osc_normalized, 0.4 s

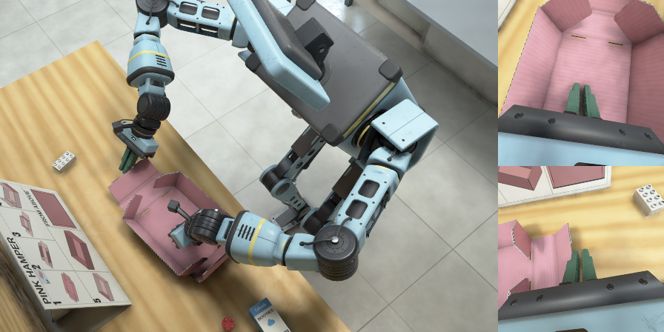R 602 -244 844, 66 9 -74, 12 -99 -1, 7. L 589 1 819, 16 -57 -81, -99 -12 -11, 8. Base. Camera 828 610 2146, -33 -41 -85, -78 62 0

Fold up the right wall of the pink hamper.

[-0.015, 0.172, 0.098, 0.000, 0.000, 0.000, 0.84, 0.000, 0.000, 0.000, 0.000, 0.000, 0.000, 0.84, 0.000, 0.000, 0.000]
